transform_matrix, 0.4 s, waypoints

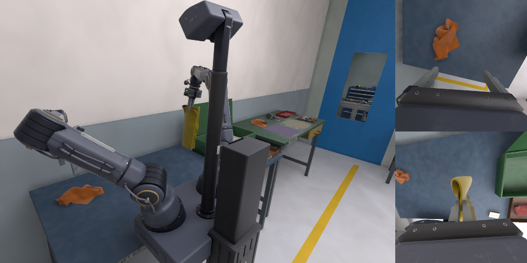R 485 -369 1221, 8 14 -99, 1 -99 -14, 6. L 496 334 1043, 2 -8 -100, -98 -17 0, 110. Base. Camera -453 524 1523, 65 -68 -33, -71 -71 6
right matrix: 0.996 0.013 0.084 0.485 0.001 -0.990 0.141 -0.369 0.085 -0.140 -0.986 1.221; gripper: 0.006
left matrix: 0.172 -0.985 0.019 0.496 -0.981 -0.173 -0.084 0.334 0.086 -0.004 -0.996 1.043; gripper: 0.110
base: 0.000 0.000 0.000

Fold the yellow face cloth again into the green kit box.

right matrix: 0.997 0.012 0.082 0.485 0.000 -0.991 0.137 -0.369 0.082 -0.137 -0.987 1.222
left matrix: 0.172 -0.985 0.019 0.496 -0.981 -0.173 -0.084 0.334 0.086 -0.004 -0.996 1.042
